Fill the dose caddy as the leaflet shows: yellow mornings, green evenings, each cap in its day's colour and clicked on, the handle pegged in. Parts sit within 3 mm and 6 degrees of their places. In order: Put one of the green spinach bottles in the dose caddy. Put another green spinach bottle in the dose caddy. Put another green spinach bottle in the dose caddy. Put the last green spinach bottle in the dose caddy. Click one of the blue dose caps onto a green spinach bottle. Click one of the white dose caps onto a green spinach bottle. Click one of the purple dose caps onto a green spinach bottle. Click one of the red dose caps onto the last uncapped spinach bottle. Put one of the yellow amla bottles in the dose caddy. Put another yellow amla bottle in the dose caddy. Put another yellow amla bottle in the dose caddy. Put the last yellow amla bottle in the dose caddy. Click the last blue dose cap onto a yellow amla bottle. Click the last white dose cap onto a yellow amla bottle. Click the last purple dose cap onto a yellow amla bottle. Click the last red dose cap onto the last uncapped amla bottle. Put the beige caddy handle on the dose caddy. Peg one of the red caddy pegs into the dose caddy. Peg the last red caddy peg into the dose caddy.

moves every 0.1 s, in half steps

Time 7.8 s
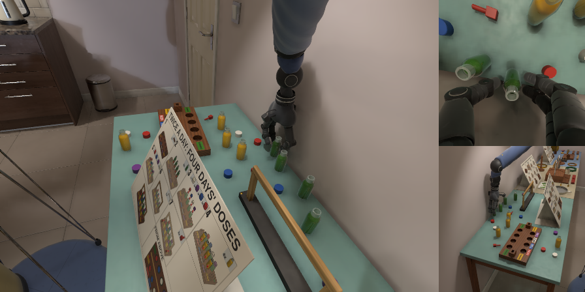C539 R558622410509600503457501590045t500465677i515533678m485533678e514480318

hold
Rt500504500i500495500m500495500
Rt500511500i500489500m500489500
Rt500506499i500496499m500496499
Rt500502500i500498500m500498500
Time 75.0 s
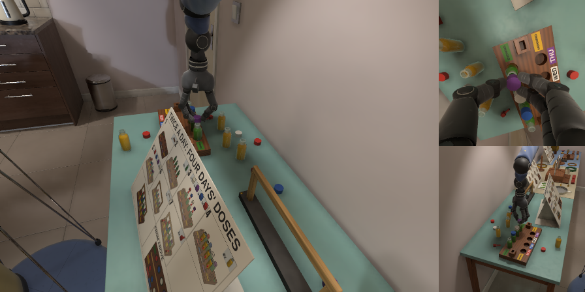C539 R483605426499600500401499512018t500479675i515520677m485520677e510472331

R498500501
hold
hold
hold
R498498491
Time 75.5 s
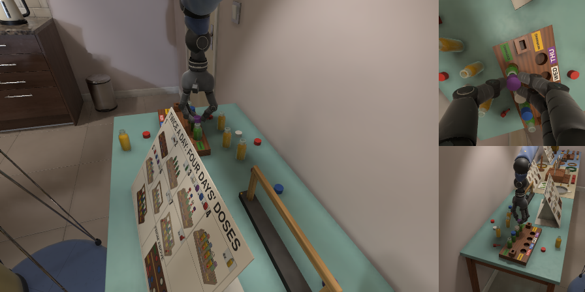C539 R483605426499600501401499512018t500479675i515520677m485520677e510472331

R500502485
R499502489
R497504497
R496508501
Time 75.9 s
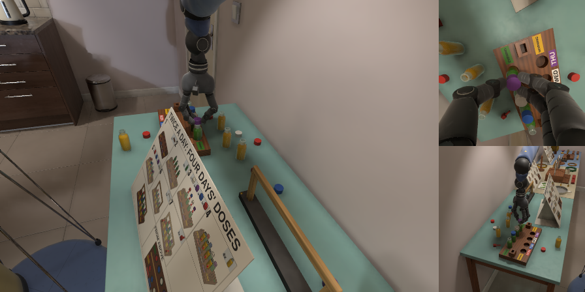C539 R483606424499600501401499512018t500479675i515520677m485520677e511473329

R496512501
R498508499
hold
hold
